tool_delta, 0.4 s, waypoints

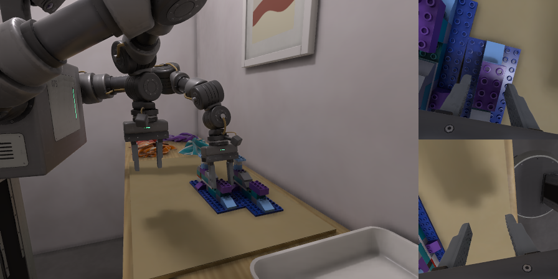R -169 195 600, 0 100 0, -92 0 -40, 50. L 40 284 685, 9 98 -19, -91 0 -40, 49. Base. Camera 361, 0 20 98, 100 1 0

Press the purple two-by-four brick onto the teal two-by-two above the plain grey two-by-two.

R500500500 L502500491500500500500 B500500500
